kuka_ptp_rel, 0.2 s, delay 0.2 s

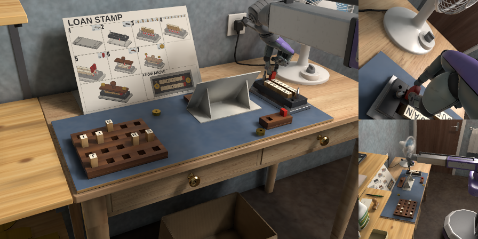R joints 4 84 291 -31 -79 83, 843 -146 88, -1 10 -99, 12 -99 -10, 0, tips 15 37 121, 16 64 123, 7 32 71, -8 28 65, -17 31 57. Torso joints 635. Base. Camera -113 588 566, 80 -33 -50, -38 -93 1

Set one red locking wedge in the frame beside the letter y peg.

PTP_REL {A1 0.07, A2 -0.12, A3 1.2, A4 -0.01, A5 0.13, A6 0.00}
GRIP(0.6)
